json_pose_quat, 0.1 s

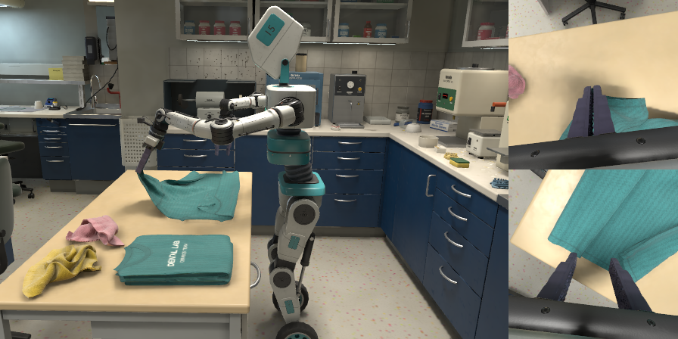R 370 -266 933, 9 1 -100, 88 47 8, 55. L 686 216 965, 45 0 -89, 0 -100 0, 3. Base. Camera 203 1936 1442, 0 -97 -26, -100 0 2
{"right": {"position": [0.370, -0.266, 0.933], "rotation": [0.037, 0.513, 0.857, 0.027], "gripper": 0.055}, "left": {"position": [0.686, 0.216, 0.965], "rotation": [0.002, -0.972, 0.000, -0.234], "gripper": 0.003}, "base": [0.000, 0.000, 0.000]}

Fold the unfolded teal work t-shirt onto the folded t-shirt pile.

{"right": {"position": [0.369, -0.266, 0.932], "rotation": [0.037, 0.513, 0.857, 0.026]}, "left": {"position": [0.710, 0.215, 0.940], "rotation": [0.002, -0.968, 0.000, -0.251], "gripper": 0.000}}
